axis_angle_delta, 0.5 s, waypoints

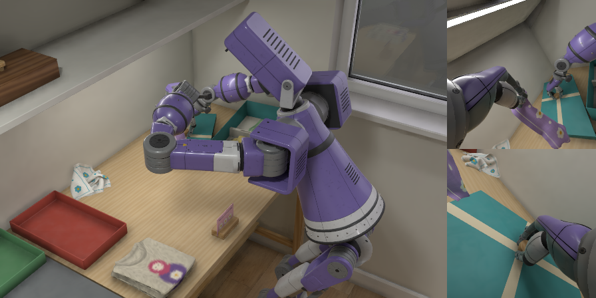R 672 -280 39, 1 3 -100, 92 40 2, 15, tips 16 35 122, 22 62 124, 4 69 124, -12 62 122. L 551 -58 320, 31 -26 -91, -69 60 -40, 0, tips 14 -49 122, 22 -58 128, 4 -42 123, -13 -47 122. Base. Camera -444 1368 1281, 41 -73 -55, -87 -49 0

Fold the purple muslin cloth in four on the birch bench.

right position: -0.2 -0.1 -1.3; rotation: -0.13 0.98 -0.18 0.3; gripper: 0.0; thumb: 0.3 2.5 -1.1; index: -0.2 -1.5 -0.6; middle: 0.1 -0.9 -0.2; ring: 0.0 0.0 0.0
left position: -0.6 -0.2 0.7; rotation: -0.95 0.04 -0.29 0.3; gripper: 0.0; thumb: 0.5 -2.6 -1.5; index: -0.3 2.6 -1.2; middle: 0.1 0.5 -0.3
base: 0.0 0.0 0.0
